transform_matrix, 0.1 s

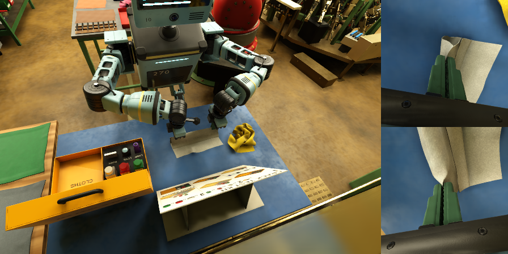R 496 -69 62, -12 0 -99, 99 1 -12, 2. L 493 128 63, -13 0 -99, 99 1 -13, 2. Base. Camera 991 -206 812, -56 23 -80, 31 95 6
right matrix: -0.010 0.992 -0.123 0.496 1.000 0.010 0.002 -0.069 0.003 -0.122 -0.992 0.062; gripper: 0.002
left matrix: -0.011 0.991 -0.133 0.493 1.000 0.012 0.004 0.128 0.006 -0.133 -0.991 0.063; gripper: 0.002
base: 0.000 0.000 0.000

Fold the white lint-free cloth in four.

right matrix: -0.001 0.982 -0.191 0.512 1.000 0.000 -0.006 -0.069 -0.006 -0.191 -0.982 0.083; gripper: 0.001
left matrix: -0.011 0.979 -0.203 0.508 1.000 0.012 0.004 0.127 0.006 -0.203 -0.979 0.085; gripper: 0.000
